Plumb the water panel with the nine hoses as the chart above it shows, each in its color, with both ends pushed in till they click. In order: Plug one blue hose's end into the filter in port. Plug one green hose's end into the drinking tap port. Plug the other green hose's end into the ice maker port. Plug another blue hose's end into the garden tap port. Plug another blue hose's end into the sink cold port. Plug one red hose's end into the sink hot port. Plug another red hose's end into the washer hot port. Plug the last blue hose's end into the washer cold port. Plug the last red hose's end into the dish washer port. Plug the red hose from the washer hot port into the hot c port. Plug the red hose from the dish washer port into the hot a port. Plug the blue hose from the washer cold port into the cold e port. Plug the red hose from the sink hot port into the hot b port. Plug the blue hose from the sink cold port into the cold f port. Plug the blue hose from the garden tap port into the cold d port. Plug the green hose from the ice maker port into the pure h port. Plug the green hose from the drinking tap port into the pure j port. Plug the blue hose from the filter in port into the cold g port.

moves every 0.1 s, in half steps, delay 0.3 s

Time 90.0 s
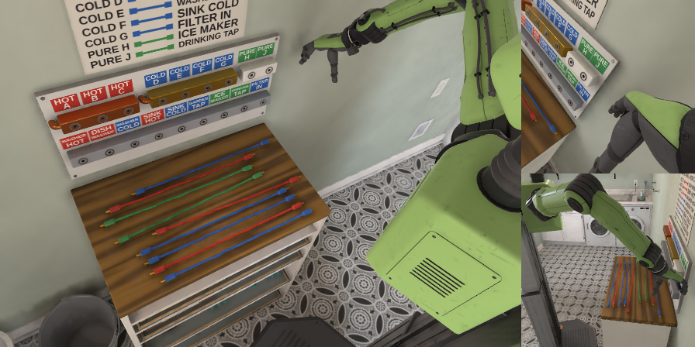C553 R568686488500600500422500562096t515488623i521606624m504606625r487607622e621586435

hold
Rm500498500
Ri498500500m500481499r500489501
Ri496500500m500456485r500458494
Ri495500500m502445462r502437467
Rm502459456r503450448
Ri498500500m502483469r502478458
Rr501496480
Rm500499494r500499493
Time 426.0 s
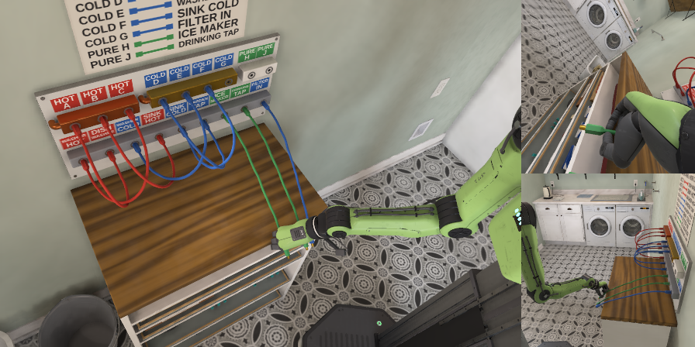C553 R551766382488593536406501466000t518536608i519554609m506543574r490540566e647694372

R500494500499502498500t503525482m500500497r500500497
R500486500496504495500m500500497r500500497
R498474501495506493500t503523484i505478483m500500497
R497464503495508491500t502520487i504481486m500500497r500501497
R497458503494510489500t501515491i503484490m500500497
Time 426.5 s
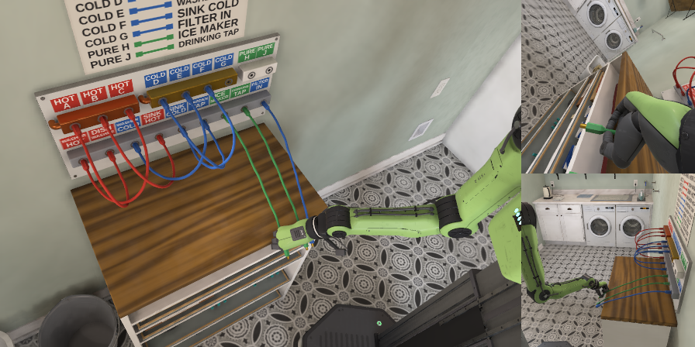C553 R552765382489593535406501466000t518537606i519553608m506544570r490541562e647694372

R496460501494510489500t501512493i503487492m500500497r500501497
R498474501t501513493m500500497
R498490501m500500497r500501497
Rm500501498
hold
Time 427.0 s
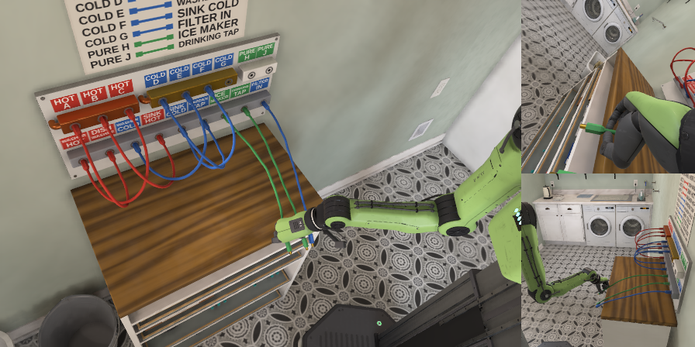C553 R551756383499595531404508473000t518536607i519553609m506544565r490542558e646694373

hold
R488466502489518504500
R476432504477538508500
R471414508471548513500t501515492i503486491
R474410509467550514500t501513493i503487492
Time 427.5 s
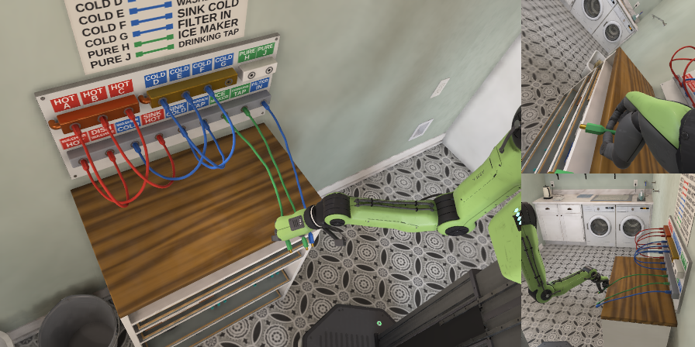C553 R551755383500595530404508475000t518536607i519553609m507545563r490543556e646694374

R474406511467552514500t501515492i503486491
R476406515467552514500t501513493i503487492
R478408521467552514500t502516491i504485490
R479412525469552513500t502518489i504483488
R479414531468552512500t503521487i505481486
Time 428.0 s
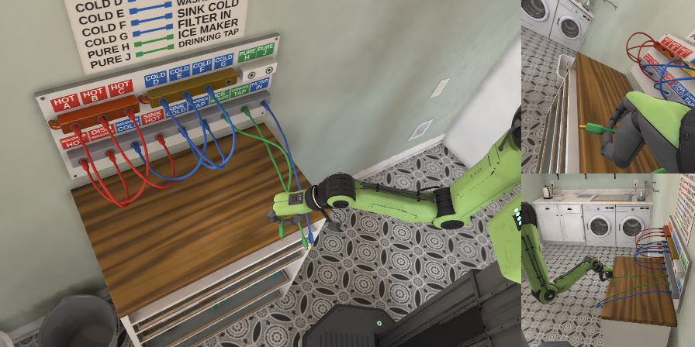C553 R544732384495600502402494519000t518536607i519553609m507545563r490543555e643693380

R481418537471552513500t503523485i505479483
R481422543472554512500t504525483i506477481
R483426547472554512500t504526482i506476480
R483428553473556514500
R485434559475556513500
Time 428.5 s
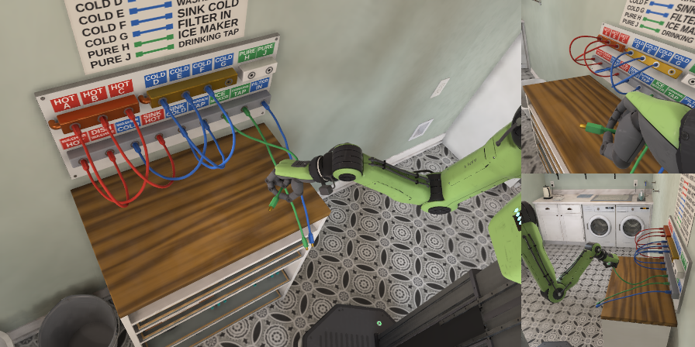C553 R538708391478595480423495564000t518536607i519553608m507545563r490543555e636691390

R487440564477558513500
R488448566477558513500
R487458571479558512500
R489466576480558509500
R491474582481560507500
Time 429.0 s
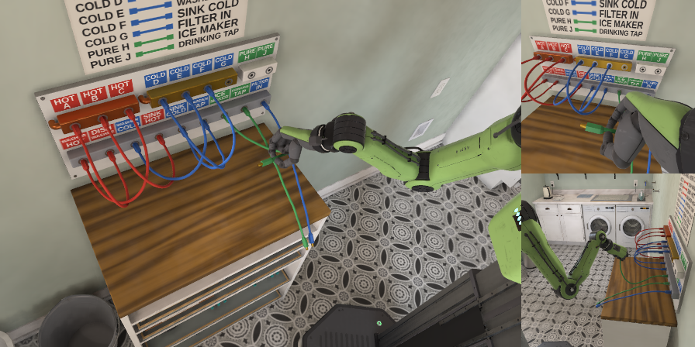C553 R533690406454586476466508594000t517536606i519553608m507545563r490543555e627685403

R492482584483560506500
R493488586483560506500
R492494584482560504500
R495500580482562502500
R495506576483560500500
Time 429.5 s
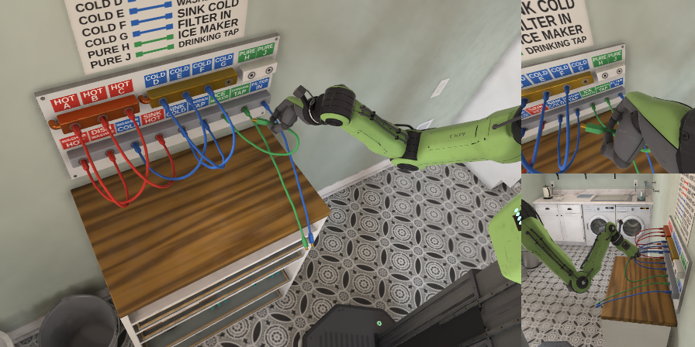C553 R529683427438578492518524595000t517536606i519553608m507545563r490543555e617677412

R495512570482560496500
R495516563480558492500
R494518560478552487500
R491518557477544485500
R491514546479530484500
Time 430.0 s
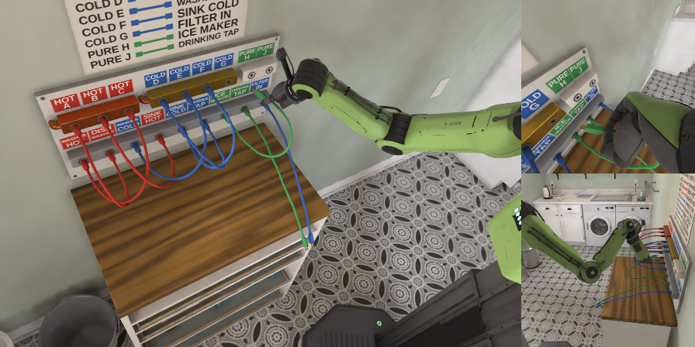C553 R527685448440579513565539566000t517537606i519553608m507545563r490543555e604667415

R493510534482518485500
R499504520
R502500506497504497500
Rt504524484i505478482
Rt503520488i504481486m500501499r500501499
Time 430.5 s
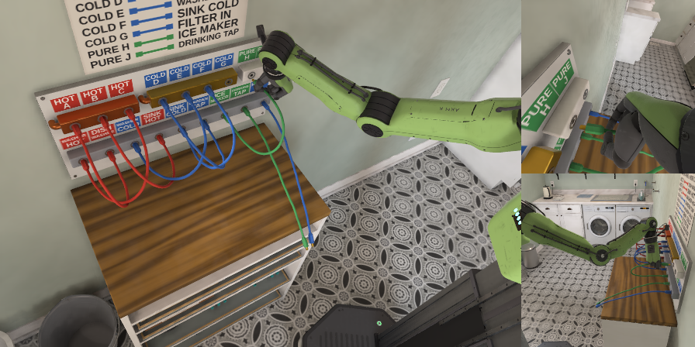C553 R525689460456589513586538535000t517537606i519553608m507545563r490543555e590654416

Rt503516491i504484489m500501498
Rt502513493i502487492
R500500500
Ri503487491m500500501r500500501
hold
